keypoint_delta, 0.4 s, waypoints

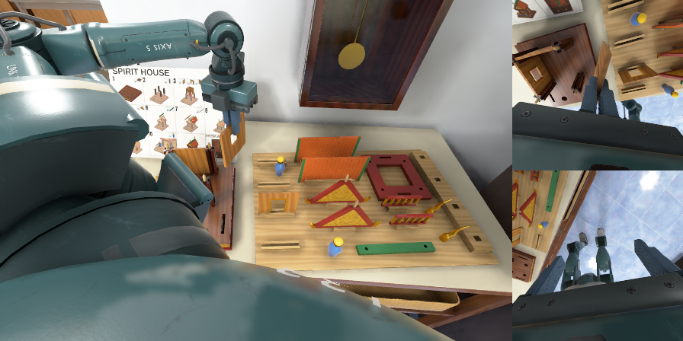R 375 173 29, 0 100 0, 66 0 -75, 110. L -55 372 463, 1 100 1, 90 -1 -44, 5. Base. Head 49 49. Camera 628, 0 75 66, 100 0 0

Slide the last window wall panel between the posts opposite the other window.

R500500500500500500500500500 L428488494496500510501500487
